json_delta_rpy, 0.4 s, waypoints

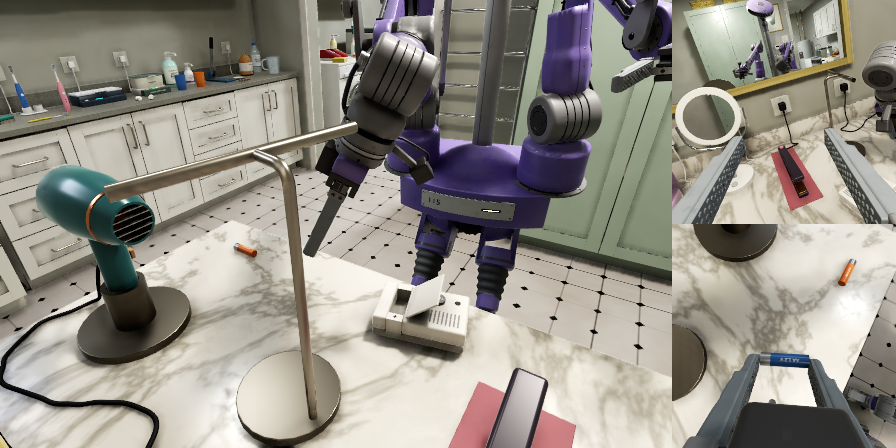R 570 -112 931, 11 -42 -90, -96 -26 0, 49. L 445 251 1134, 93 -37 -7, -37 -92 -14, 80. Camera 974 143 1205, -77 -43 -47, -47 88 -4

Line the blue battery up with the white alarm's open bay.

{"right": {"position": {"x": -3.8, "y": 96.9, "z": -10.9}, "rotation": {"roll": -0.1, "pitch": -0.1, "yaw": -5.7}, "grip": 0.46}, "left": {"position": {"x": 0.1, "y": 0.1, "z": 0.1}}}
